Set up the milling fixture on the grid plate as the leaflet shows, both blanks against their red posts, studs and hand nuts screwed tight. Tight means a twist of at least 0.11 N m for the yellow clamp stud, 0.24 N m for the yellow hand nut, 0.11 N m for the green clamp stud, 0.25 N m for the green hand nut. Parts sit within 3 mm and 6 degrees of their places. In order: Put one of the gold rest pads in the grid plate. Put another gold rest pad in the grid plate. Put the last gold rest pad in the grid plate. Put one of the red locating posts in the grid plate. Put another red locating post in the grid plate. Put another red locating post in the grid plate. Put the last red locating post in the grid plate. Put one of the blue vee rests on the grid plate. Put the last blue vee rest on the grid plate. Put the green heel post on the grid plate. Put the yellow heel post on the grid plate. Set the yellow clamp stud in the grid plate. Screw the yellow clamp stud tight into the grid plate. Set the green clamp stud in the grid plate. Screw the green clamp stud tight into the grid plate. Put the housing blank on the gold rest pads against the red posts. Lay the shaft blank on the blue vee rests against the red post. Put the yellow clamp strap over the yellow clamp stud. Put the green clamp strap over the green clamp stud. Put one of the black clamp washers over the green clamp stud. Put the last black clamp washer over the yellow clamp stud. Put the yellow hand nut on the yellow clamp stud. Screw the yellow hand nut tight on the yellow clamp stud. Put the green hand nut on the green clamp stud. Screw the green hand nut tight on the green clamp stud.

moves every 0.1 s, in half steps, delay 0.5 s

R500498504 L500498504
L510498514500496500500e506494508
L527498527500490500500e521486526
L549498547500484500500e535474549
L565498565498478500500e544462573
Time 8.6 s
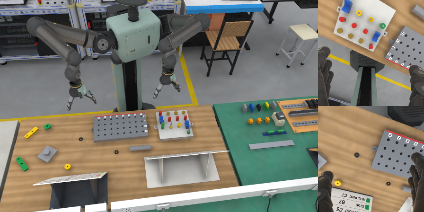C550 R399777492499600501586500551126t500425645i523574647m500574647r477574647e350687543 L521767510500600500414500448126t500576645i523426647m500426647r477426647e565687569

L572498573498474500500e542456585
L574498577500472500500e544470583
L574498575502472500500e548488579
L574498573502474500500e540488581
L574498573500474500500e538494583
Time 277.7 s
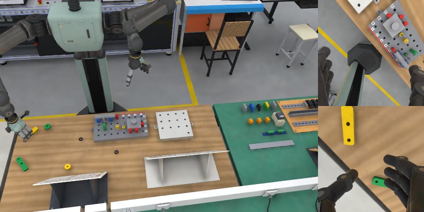C550 R314811457499600500594501467044t500469645i523529647m500530647r477530647e279714515 L477753525500600500442500419126t500576645i523426647m500426647r477426647e517674587

R494506520500428500500
R494504518500428500500
R494504518500430500500
R494504518500428500500
R494506520500428500500e500488502
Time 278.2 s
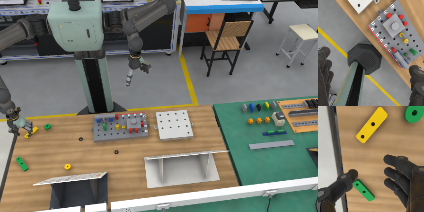C550 R313812462500600500594500534044t500469645i523529647m500530647r477530647e276710517 L477753525500600500442500419126t500576645i523426647m500426647r477426647e517673586

R496506518500428500500e502490500
R496506518500428500500e494506504
R496506518500430500500e490510506
R494508518500430500500e494504504
R494506518500430500500e494502504
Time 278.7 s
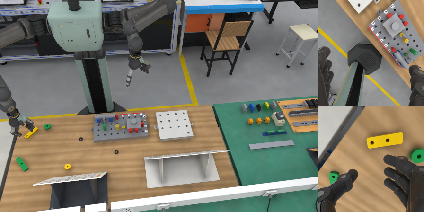C550 R312814467500600500552500586044t500469645i523529647m500530647r477530647e274709519 L477753525500600500442500419126t500576645i523426647m500426647r477426647e517673586

R494508518500428500500e494510504
R496508518500428500500e494506504
R496508518498428500500e496502504
R496508516498428500500e492504506
R496508514500432502500e496512502
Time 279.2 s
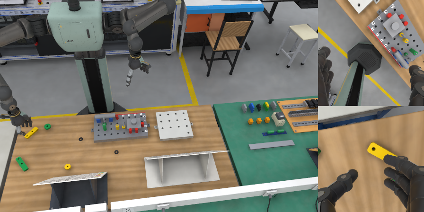C550 R311817471500600500487500599044t500469645i523529647m500530647r477530647e271708521 L477753525500600500442500419126t500576645i523426647m500426647r477426647e517674586

R496514514500448502500e496522502
R496518512500468500500
R498512506500486500500
R500504504500496500500
hold
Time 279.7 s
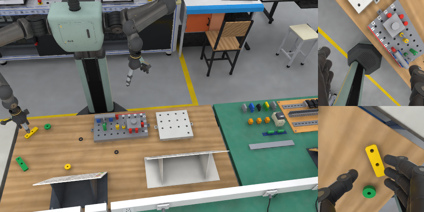C550 R310819475500600500427500569044t500469645i523529647m500530647r477530647e269709523 L477753525500600500442500419126t500576645i523426647m500426647r477426647e517674586

hold
hold
hold
R498498500
R498496500
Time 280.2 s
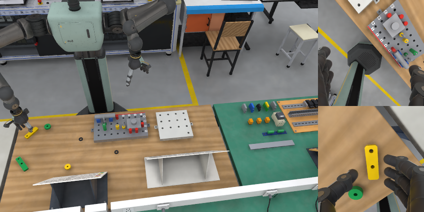C550 R309822477500600500414500551044t500469645i523529647m500530647r477530647e268712523 L477753525500600500442500419126t500576645i523426647m500426647r477426647e517674586

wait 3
R502528510
R504554516
R504558514
R502550510500500500500t500502500i500498500m500498500r500498500
R502534508t500505500i500494500m500494500r500494500
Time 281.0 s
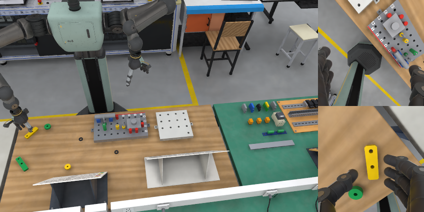C550 R309822477500600500414500552044t500469645i523529647m500530647r477530647e267712524 L477753525500600500442500419126t500576645i523426647m500426647r477426647e517674586

R502516504t500509500i500491500m500491500r500491500
R500506502t500511500i500489500m500489500r500489500e498514504
Rt500512500i500493500m500489500r500489500e496518504
Rt500509497i500495498m500495498r500495498
Rt500517493i500491497m500492497r500492497
